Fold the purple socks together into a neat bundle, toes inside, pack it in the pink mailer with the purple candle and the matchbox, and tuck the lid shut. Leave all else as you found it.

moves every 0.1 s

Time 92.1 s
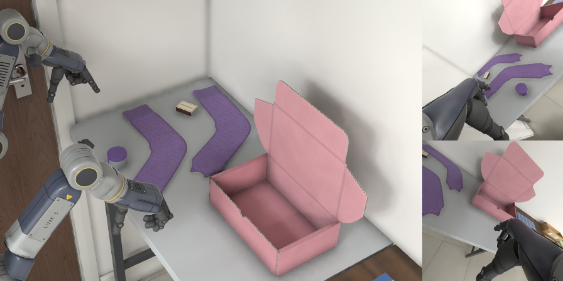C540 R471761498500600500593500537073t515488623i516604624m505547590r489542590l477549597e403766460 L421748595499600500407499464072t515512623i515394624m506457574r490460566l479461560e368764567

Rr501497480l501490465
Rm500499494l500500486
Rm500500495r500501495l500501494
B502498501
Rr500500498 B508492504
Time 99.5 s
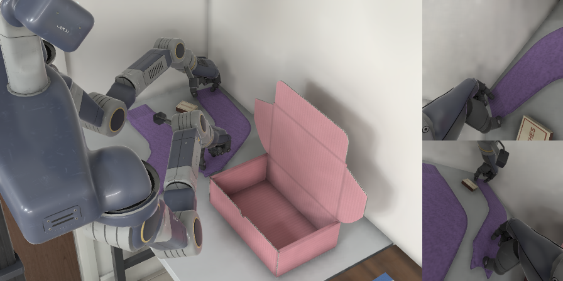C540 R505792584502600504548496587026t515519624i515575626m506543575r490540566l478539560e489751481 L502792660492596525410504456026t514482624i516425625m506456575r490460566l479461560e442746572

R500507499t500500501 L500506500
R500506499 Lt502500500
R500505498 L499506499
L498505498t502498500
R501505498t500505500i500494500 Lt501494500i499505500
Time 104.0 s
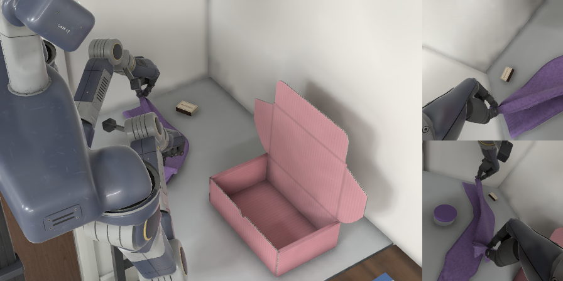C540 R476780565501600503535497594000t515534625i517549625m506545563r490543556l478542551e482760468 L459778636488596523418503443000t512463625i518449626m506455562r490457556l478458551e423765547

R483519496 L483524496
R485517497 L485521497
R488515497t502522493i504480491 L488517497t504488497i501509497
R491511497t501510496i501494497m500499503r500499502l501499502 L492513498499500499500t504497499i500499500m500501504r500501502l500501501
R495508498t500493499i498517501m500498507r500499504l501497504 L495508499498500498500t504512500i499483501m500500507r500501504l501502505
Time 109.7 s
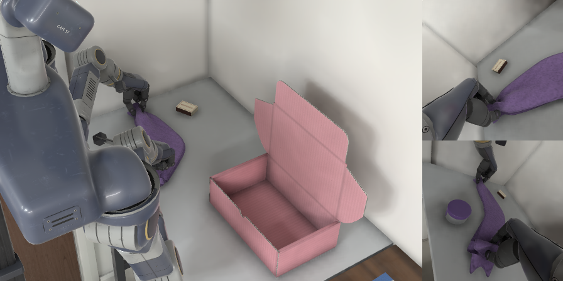C540 R470791568502600504535496594001t514532625i516553626m506543574r490540566l479539559e480761468 L455792637503600502419504442003t515468625i516443627m506457575r490459566l478461560e423763551

Rt501507500i501495499 Lt500493499
Rt501507500
Rt500506499 Lt501491497i502510497m500500499r500500499l500500499
Rt501514495i502487495m500500498r500500498l500501499 Lt501485494i503517494m500500497r500500497l501500497
Rt502522492i503480491m500500497r500500497l501500497 Lt502478491i504524490
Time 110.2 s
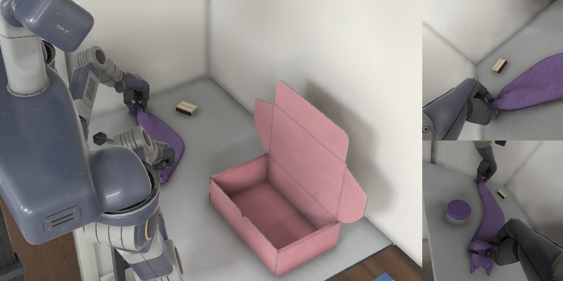C540 R470791568501600503535496594000t515534625i517552626m506543573r490541565l478539559e480761468 L455792637503600502419504442000t515464624i516443626m506456573r490459564l479461558e423763551

Rt502525491i504477490m500500497r500500497l501501497 Lm500500497r500500497l501499497
Rm500500497r500500497 Lm500500497r500500497l501500497
Rt502524491m500500497r500500497l500500498 Lt501479492m500500497r500500497l500500498
Ri504478490m500500497r500500497l500500498 Lm500500497r500500497l500500498
Rm500500497r500500497l500500498 Lm500500497r500500497l500500498
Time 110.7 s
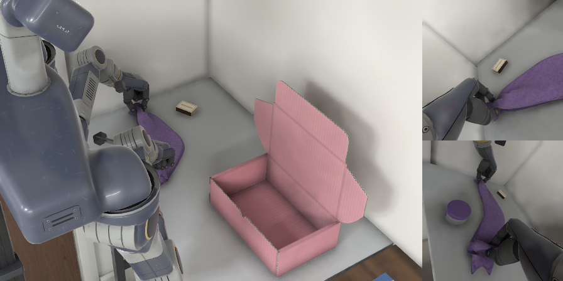C540 R470791568502600504535496594000t515534625i517551625m506543568r490540560l479540555e480761468 L455792637503600502419504442000t517464625i519444626m506456568r490460560l479460554e423763551

Rm500500497r500500497l500501498 Lm500500497l500499498
Rm500500497l500501498 Lm500500497r500499497l500499498
Rm500500497r500501498l500501498 Lm500500497
Lm500499498l500499499
R500499500500500500500m500501498l500501499 Lm500499498r499499499l500499499
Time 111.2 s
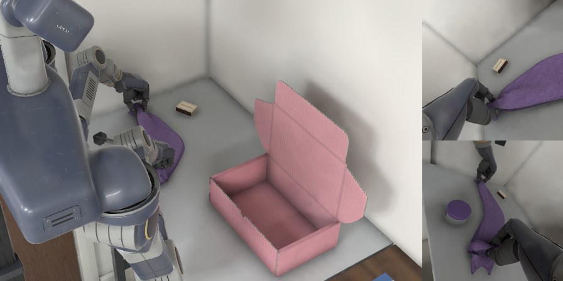C540 R470791568501600503535496594000t515534625i517551625m506544564r490541557l478541552e480761468 L455792637503600502419504442000t517464625i519444626m506456564r490459557l478459552e423763551

R500497500500498500500r499501499l500501499 Lm500499499
R499494502501496500500m500501499 Lr500498499
R499485506503494499500r499501499
R500476512505492499500r500501499
R500472518506491499500
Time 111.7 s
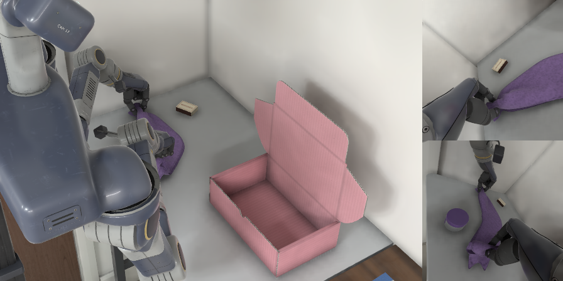C540 R470784573502600508525491597000t515534625i517551625m506545563r490542556l478542551e481760470 L455792637503600502419504442000t517464625i519444626m506455563r490457556l478458551e423763551

R501471523506490499500
R501476528506489499500r500501500
R501481533507489499500t502525491
R501488536507489500500
R501495537507490500500
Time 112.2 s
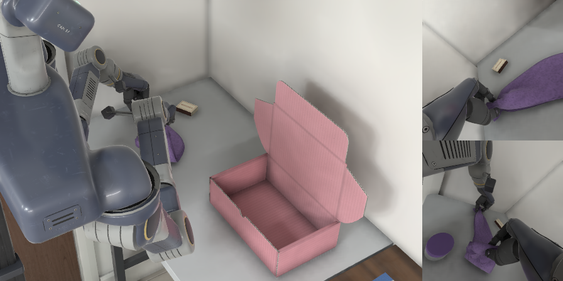C540 R471774591501598520505480598000t515535625i517551625m506545563r490543556l478542551e485753481 L455792637503600502419504442000t517464625i519444626m506455563r490457556l478458551e423763551

R501503536507490500500
R500510535507489500500
R500518531507488501500
R500524527507488501500t502525491
R501526520507490501500
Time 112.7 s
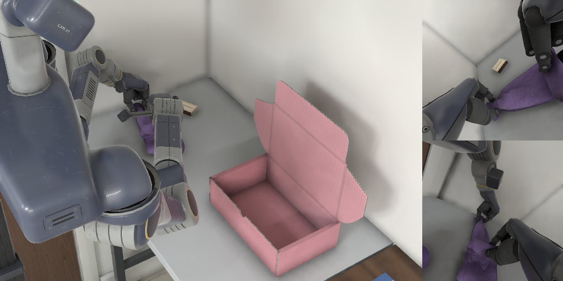C540 R471782609495595531485469594000t515535625i517551625m506545563r490543556l478542551e487744491 L455792637503600502419504442000t517464625i519444626m506455563r490457556l478458551e423764550

R501525513506492501500t502524491i504478490
R501520507504494501500t501515494i502488494m500500503r500499502l500499501
R500512504503496500500t500501498i499505500m500498507r500498505l501498506
R499506501t499492499i498516500m500500508r500498505
Rt500489500i499515499m500500507r500499504
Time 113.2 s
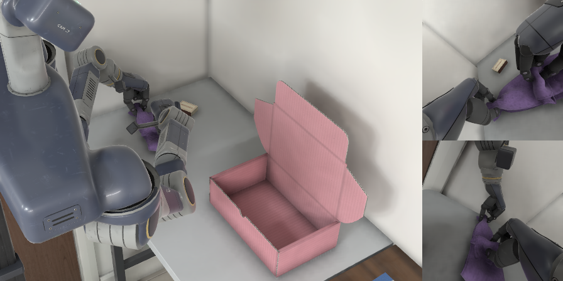C540 R471789613491593536478463590003t515535623i515561626m506544570r490541561l479540556e485739495 L455792637503600502419504442000t517464625i519444626m506455563r490457556l478458551e423763550

Rt500488501i499513499m500500505
Rt500488502i500504500r500500502l500500502
R500503497t500488502r500500502
Rt500488502i500498501r500500502l500500502
Rt500488501i500498500r500500502
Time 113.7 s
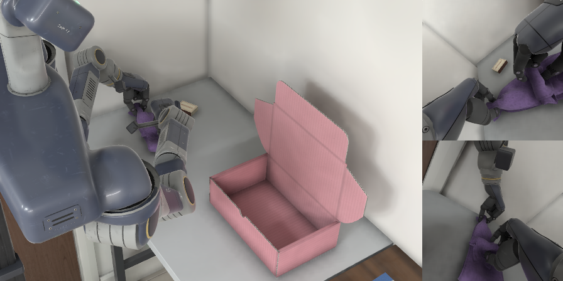C540 R471788613491593536478463590012t516529623i515568626m506543574r490541564l478540559e485739495 L455792637503600502419504442000t517464625i519444626m506455563r490457556l478458551e423763550

hold
Rt499489502l501499501
R500502496r500499501
R500497493t499490502
R501490490
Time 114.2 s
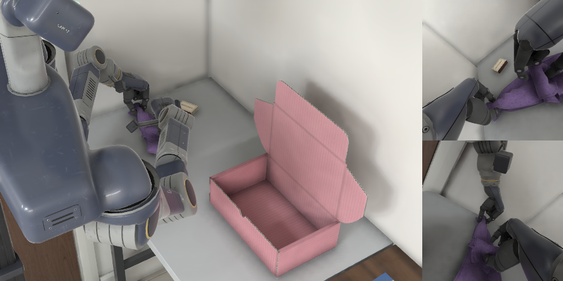C540 R471787612491593536478463590018t515522625i515567625m506543574r490540566l479539560e486740494 L455792637503600502419504442000t517464625i519444626m506455563r490457556l478458551e423764550

R502481486
R505473481500501501500t500498501
R510472474499503501500t500505500
R516476468498504500500t501508499 L500502497
R522483463497506500500 L501499496502501501500
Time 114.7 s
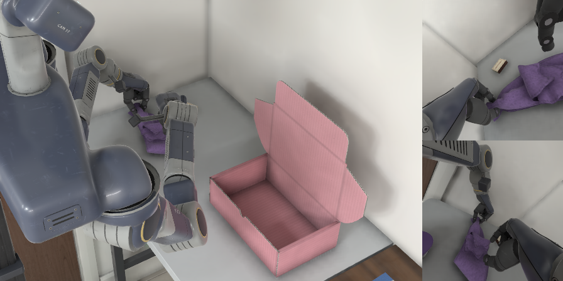C540 R477774599493593535482465592017t515523625i515567625m506543574r490540566l479539560e491749483 L455792637503600502419504442000t517464625i519444626m506455563r490457556l478458551e423764550

R526490460497507501500t500504499 L502494494504502503500
R528493457497508501500 L504486491507502505500
R529493456496508501500 L506479487510503507500
R529494456496508501500 L508475483512504508500
R529494457496508501500 L511474479514505509500
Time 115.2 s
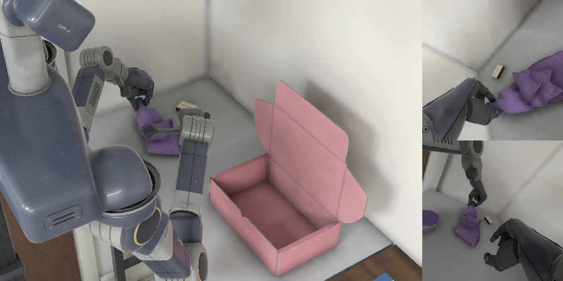C540 R493770576495595530497470595015t515526624i515567625m506543574r490540566l479539560e492759466 L458782631492598519415503447000t517464625i519444626m506455563r490457556l478458551e422765544

R529495457496508501500 L513477475514505509500
R529495457496508500500 L515481471514504509500
R528494456496508500500 L517485468514504509500
R529494456496508501500 L517489467515504508500
R529495457496508501500 L517495467515505507500
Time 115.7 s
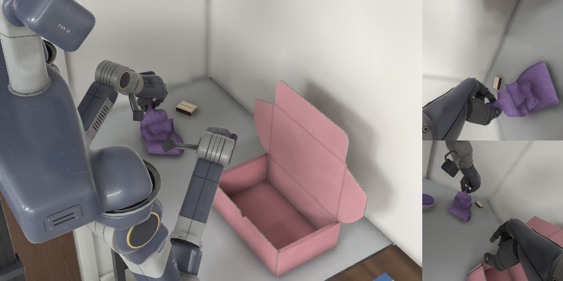C540 R508767553498597525512476596015t515526624i515567625m506543574r490540566l479539560e488764453 L466774616480586547411503455000t517464625i519444626m506455563r490457556l478458551e416767530

R529495457496508501500 L517501467514505507500
R529494457496508501500 L516507469514504508500
R529494457496509501500 L514511473515504507500
R528495457496509501500 L511516477516504507500
R528495457495510501500 L508520481515504507500
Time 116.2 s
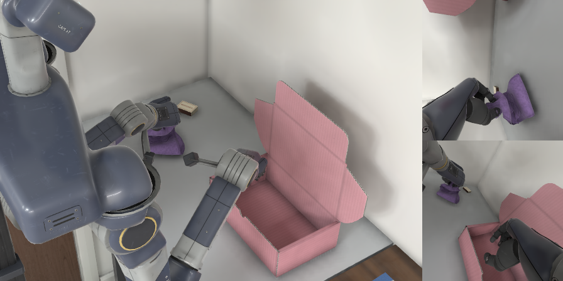C540 R524764529500598519529482594015t515526624i515567625m506543574r490540566l479539560e484766446 L473779602474566570407502463000t517464625i519444626m506455563r490457556l478458551e404766515

R528495457495511501500 L506520486513504506500
R527495458495511501500 L504517490511504504500t501481493i501520492
R527495458495511501500 L503512493508503503500t499492496i499508496m500501504r500501502l501501502
R527494457495511501500 L501507496504501502500t499508499i498492499m500501509r500502507l501502505
R527494457495511501500 L500503499t500515500i499484499m500501510r500502506
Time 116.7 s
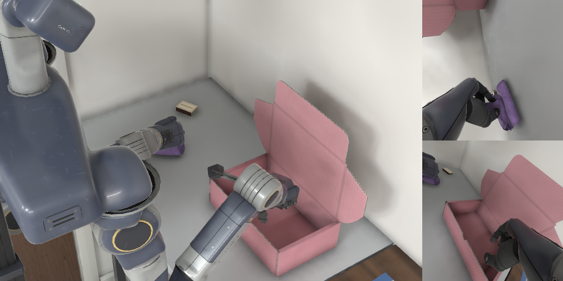C540 R539762506501599510548491587015t515526624i515567625m506543574r490540566l479539560e484766444 L476785598474554580405501468004t515467624i516440625m507456569r490459560l479460554e398763511

R527494458495511501500 L499501500t500517501i499482500l500501503
R528494458495512501500 Lt500510500i499489500r500500502l500500502
R526495459495511501500 Lt500503500i500497500m500500501r500500502l500500502
R523495464496510501500
R518496471497508500500 Lr500500502l500500502
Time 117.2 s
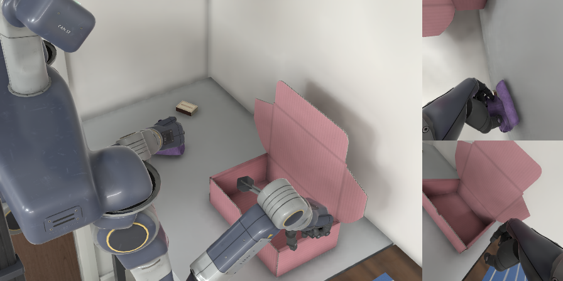C540 R553759484500600502565498576015t515526624i515567625m506543574r490540566l479539560e490765443 L476785599474554580405501468023t515480624i515426625m507457574r490459564l478461558e398764511

R513497479497505500500
R507498488498503500500 L500498498
R502499495 L501495494r500501501
L502491491499500499500
L503487489497500498500
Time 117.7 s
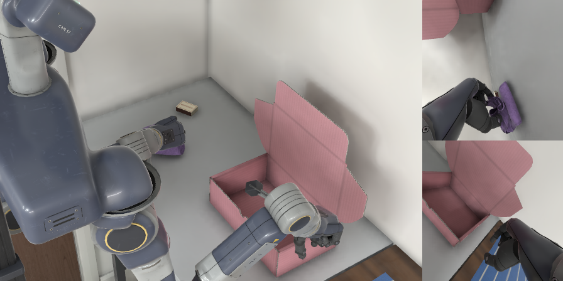C540 R556759479500600500568500573015t515526624i515567625m506543574r490540566l479539560e492764443 L476783596474555579405502468023t515479624i515427625m507457574r490460566l478461559e397763511

R499499500 L504485489494500498500
L503486493490500497500
L501488498486500495500
L498491504483499494500
L497493506482500494500
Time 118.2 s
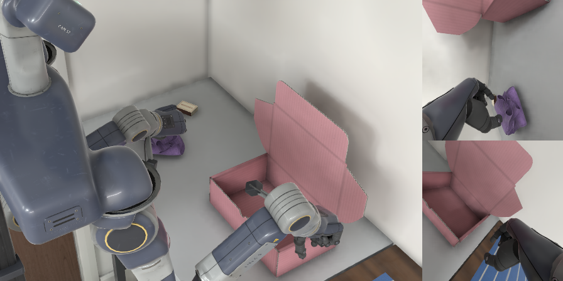C540 R556758479500600500568500573015t515526624i515567625m506543574r490540566l479539560e492764443 L477777594479574564406501467023t515479624i515427625m507457574r490460566l478461559e402765515

L497493507483500494500
L498493507483500494500
L498494507482500494500
L498494507482500494500
L497494507482499494500
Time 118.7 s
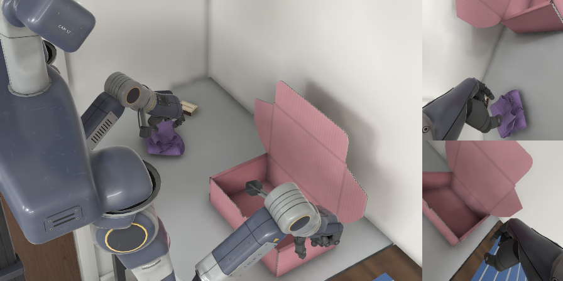C540 R556758480500600500568500573015t515526624i515567625m506543574r490540566l479539560e492764443 L477775597488592536406501467023t515479624i515427625m507457574r490460566l478461559e412767524

L497494508482499494500
L497495508482500494500
L498495507483500494500
L498496506485500495500
L498496505488499496500
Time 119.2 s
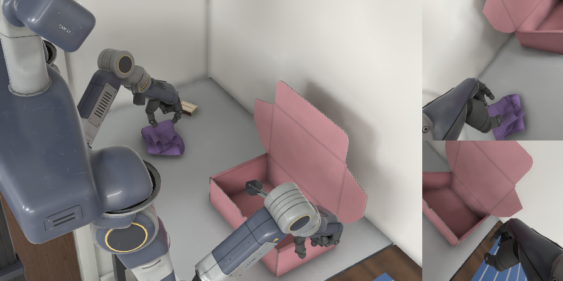C540 R556758480500600500568500573015t515526624i515567625m506543574r490540566l479539560e492764443 L476773600497600506406500466023t515479624i515427625m507457574r490460566l478461559e420767537

L498497503492499497500
L498498501495500498500
L499499500
hold
hold
Ri499502500
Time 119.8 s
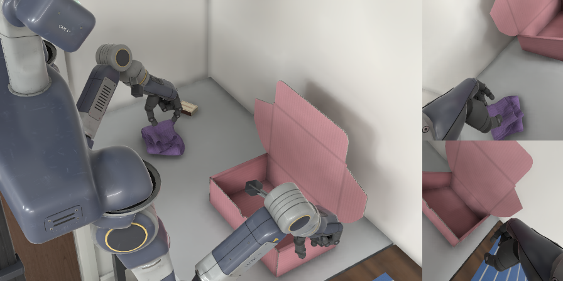C540 R556758480500600500568500573015t515526624i515567625m506543574r490540566l479539560e492764443 L476772600500600499406500466023t515479624i515427625m507457574r490460566l478461559e422766541

Rt500488502i499516500m500500507r500500503
Rt499468500i499538495m498520531r499504520l501499509
Rt499452491i501547489m496558540r495536546l497514536
Rt500452481i505543483m496581523r494574540l493553542
Rt500468482i504525486m499562503r497579515l490581515
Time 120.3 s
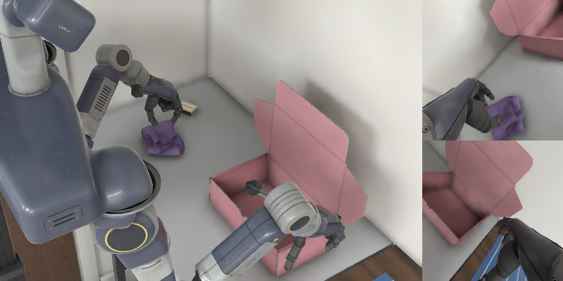C540 R556758480500600500568500573096t514473614i517622613m502611616r485592616l474571605e492764443 L476772600500600499406500466023t515479624i515427625m507457574r490460566l478461559e422766541

Ri505513491m502530493r501551494l493567490
Rt501494494m502511495r503518493l498532483
Ri502502499m501506497r502510495l500510491
Rl500506493 Lt500501500i500499500
Rl500504495 Lt500511502i500486500m499497510r500500503l501501501
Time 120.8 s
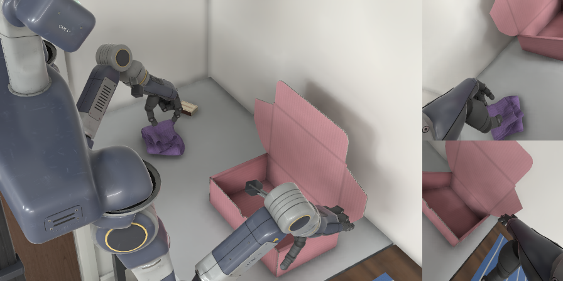C540 R556758480500600500568500573096t515464606i521630607m504630608r487630605l469624584e492764443 L476772600500600499406500466024t515480624i515426625m506457574r490460566l478461559e422766541

Lt498530499i501466494m498480531r499496520l501501512
Lt499545489i504457488m497442539r496465546l498487536
Lt498542483i505464486m499421522r496424539l493447542
Lt498527484i504476487m500439503r496417514l490419514
Lt501513490r501445492l492433489
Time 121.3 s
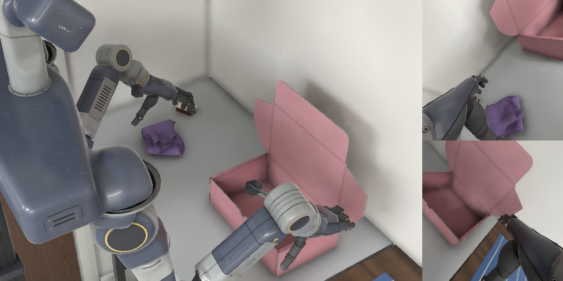C540 R556758480500600500568500573096t515464606i521630607m504630608r488630605l469625583e492764443 L476772600500600499406500466096t513533610i520373609m504377612r485382611l471395601e422766541

Lt502505495m500489495l497465479
Lm500494497r502493496l500489489
R501499500501501501500t500505505i500493506m500493506r500494506l502494507 L499499501t501494505i501507506m500505505r501506506l503507507
R503498500502502502500t500512509i500488510m500488510r500488510l502490511 L500499503500498500500t500488510i501512510m500511510r500511509
R507496500504502503500t500511509i500487510m500488510r500488510l502489511 L502500506500497500500t500488509i500512510m500512510r500512509l502512510
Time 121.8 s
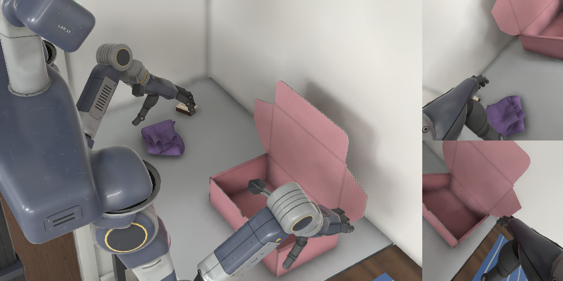C540 R557758480498600502569500572096t515472613i521621614m504622616r488622612l471617592e493764443 L476772601500600499407499464096t515528614i521379615m504379616r488379613l472386596e422766541

R513493501507504504500t500508506i500487509m500488509r500487509l501488510 L504499510500495500500t500490506i500513509m500512509r500512508l500511508
R518491502510506506500t500505504i500487508m500488508r500487508l501489508 L505499515500493500500i500514508m500513507r500511507l500511508
R522490503512507509500t500504502i500487507m500487506r500487505l500490507 L505499519500491500500t500497502i500514507m500513505r500511506l500511506
R524489503513507510500t500504502i500485504m500487503r500487503l500491506 L506499521501490499500t500497502i500514504m500513503r500512503l500509505
R525489503513507509500t500506503i500487502m500487501r500489501l500492504 L506499521501490499500t500495503i500511502m500511501r500511501l500503502
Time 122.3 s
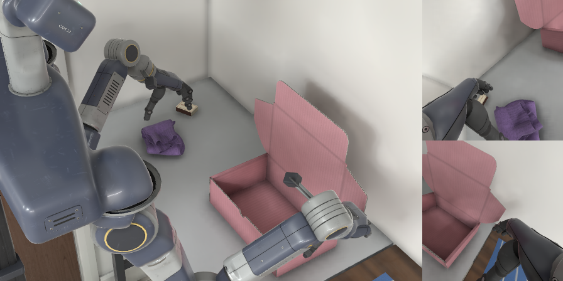C540 R568753482484596524577497563096t515481619i521599626m504602625r488602622l472601604e503760445 L480772611500600500413500451096t515519620i521401626m504399625r488397622l472404607e425765546

R524489503514508509500t500508504i500490500m500488500r500487500l500494503 L506498521500490500500t500492504i500511500m500512500r500512500l500505502
R524488504514508509500t500509504i500489500m500488500r500488500 L506498521500489500500t500488505i500510500m500511500r500512500l500504502
R524489504514508509500t500511503i500488500m500488500r500488500 L507499521501489500500t500487503i500510500m500512500r500512500l500508502
R524489503513508509500t500510502i500488500m500488500r500488500l501495502 L507499521501490500500t500489502i500504500m500505500r500505500
R522490503513508509500t500510501i500489500m500488500r500488500l501493503 L506499521500490500500t500489500i500503500m500504500r500505500
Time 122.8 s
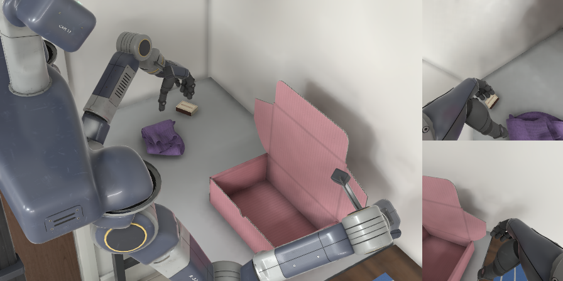C540 R581747486474583550586497550071t515496624i521581625m504582625r488582622l472594607e512754448 L484772623500600499424500434073t515502625i521414626m504414625r488413621l473416611e429762552

R520491503511507508500t500512500i500495500m500495500r500495500l501491502 L506499521500490500500t500490500i500502500l500499499
R516493502509505507500t500511500i500496500m500495500r500496500l500485501 L506498521501490499500t500491500
R511495501507504504500t500511500m500497500 L506498521501490499500t500499500i500502500m500502500l499497498e505493513
R506497500504503502500t500511500l500496500 L506499521500490500500t500501500i500501500m500501500l499494498
Rt500501500i500499500l500499500 L506501520500490500500t500497500l499496498
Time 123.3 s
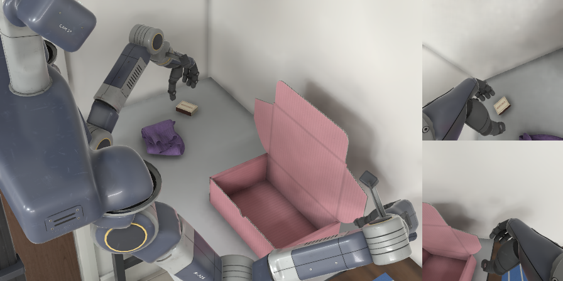C540 R588744487471572562590499543048t515513625i521576626m504576625r488576622l473579609e516751449 L488771635500600499438499421063t515495625i521417626m504416626r488416621l473416611e433758559

R499498500t500505499i500496499m500498499 L506505518501491500500t500497500l499497498
Rt500505500i500499500m500499500 L504513515501493500500t500497500l499498499
Ri500501500 L503520510501495500500t500498500i500502500m500501500l499497498
Rt500505500i500499500m500499500 L502526506500497500500t500490499i500506499m500503499
Rt500501500i500501500m500501500 L500527502500498500500t500500499i500500499m499500500l499496498
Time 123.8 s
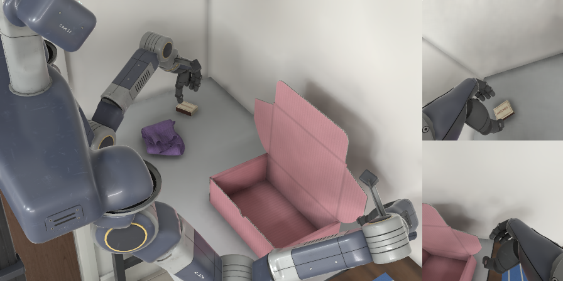C540 R588743487471573562590499543040t515519624i521574625m504574625r488576622l473578609e517751449 L490782641500600499447499415052t515486624i521420625m504418625r488416621l473417611e435757560

L499521500t500501500i500497500m500499500
L499513499t500504500
Lm500499500l500498499
Ll499497498
L499499500l499496498
Ll499496498
Ll499496498
